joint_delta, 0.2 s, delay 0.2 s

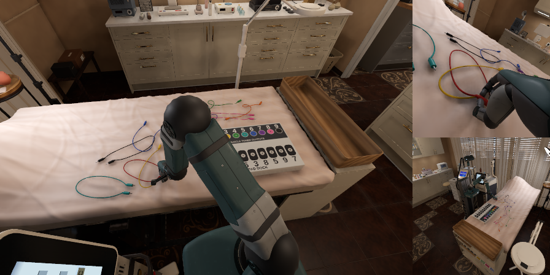R joints -30 47 122 -28 24, 488 277 1, -5 26 -97, 98 19 0, 0, tips 17 36 105, 18 58 107, 6 45 63. Torso joints 620. Base. Head -12 49. Camera 17 157 798, 64 -14 -75, -21 -98 0

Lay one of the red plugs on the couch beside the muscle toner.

R500382523603465501t501503498i501497499m500500501 B500500500
